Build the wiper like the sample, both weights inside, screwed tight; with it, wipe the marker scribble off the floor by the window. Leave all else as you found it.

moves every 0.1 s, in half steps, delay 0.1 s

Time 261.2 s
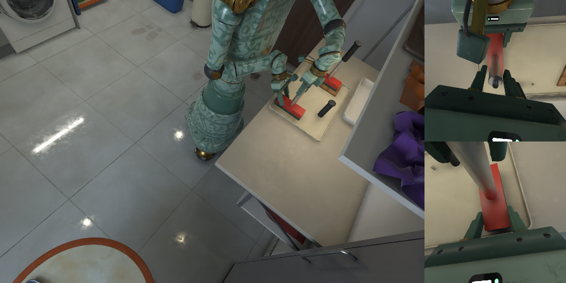C559 R634714437549578461438500421050e537686446 L641690431501600501574499568036e672645495

L499500502500394500500
L500498500500394500500e508484498
L500498500500394500500
L500500500500394500500
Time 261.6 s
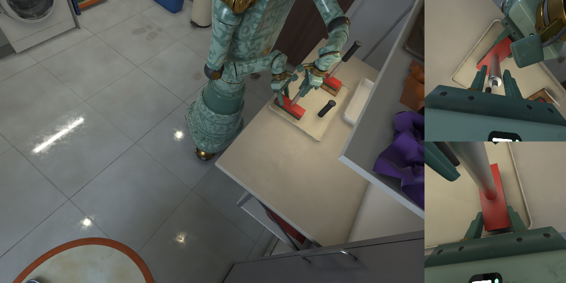C559 R634714437549578461438500421050e537686446 L641690432500600500503500600036e674642494

L500500500500394500500
L500500500500394500500e506484497
L500498500500394500500
L497500501500394500500
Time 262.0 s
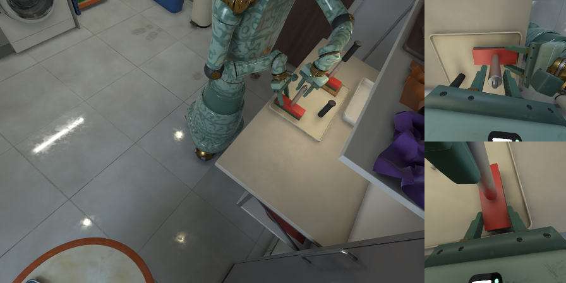C559 R634714437549578461438500421050e537686446 L641690431501600500430500572036e676638494

L500500500500394500500
L500498500500394500500e505484498
L500498500500394500500
L499500502500394500500
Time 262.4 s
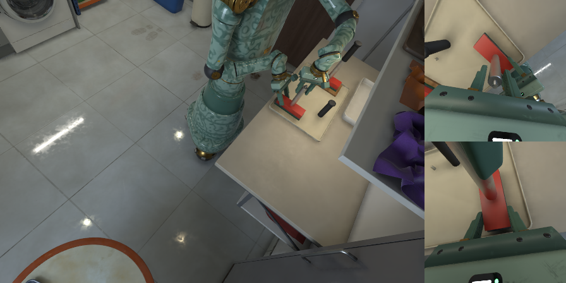C559 R634714437549578461438500421050e537686446 L641690431500600501400500500036e678633493

L500500500498394499500
L500500500497394501500
L500498500499394502500e505484498
L500498500500410500464
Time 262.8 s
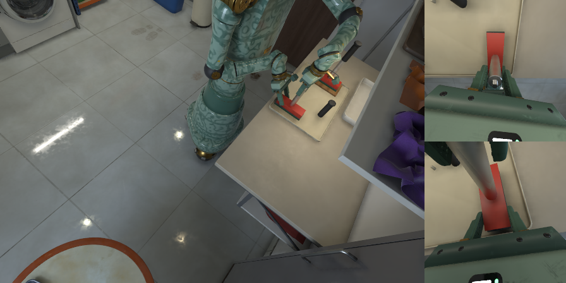C559 R634714437549578461438500421050e537686446 L640690431500600500430500428036e679628492

L499500502500484500500
L500498500500566500500
L500500500500604500500
L500500500500610500500e494528506
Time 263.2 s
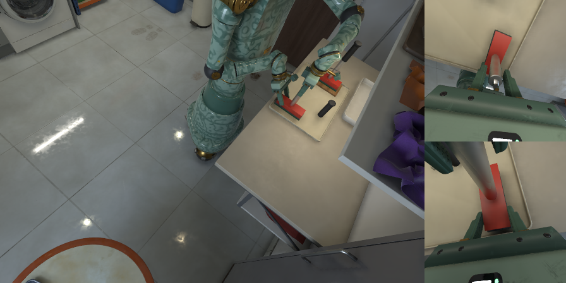C559 R634714437549578461438500421050e537686446 L641690432500600500441500419029e679628492

L500500500500612500500
L500500500500612500500
L498500499500610500500
L498500499501610498500
